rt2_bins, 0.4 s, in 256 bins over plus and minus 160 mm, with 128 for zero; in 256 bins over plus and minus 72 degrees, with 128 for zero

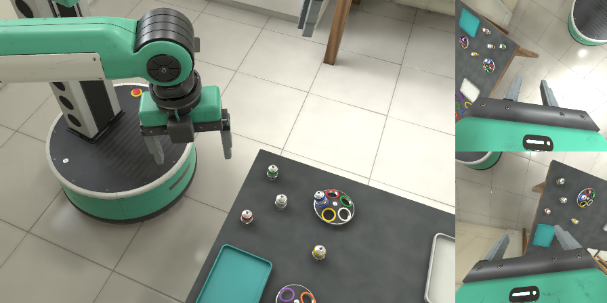R 654 -357 1010, 10 3 -100, 84 54 10, 99. L 668 31 1010, 4 -37 -93, -53 78 -33, 40. Camera 912 -669 1548, -32 51 -80, 85 52 0

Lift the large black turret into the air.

0 168 157 108 135 126 84 26 147 122 126 111 139 150 161
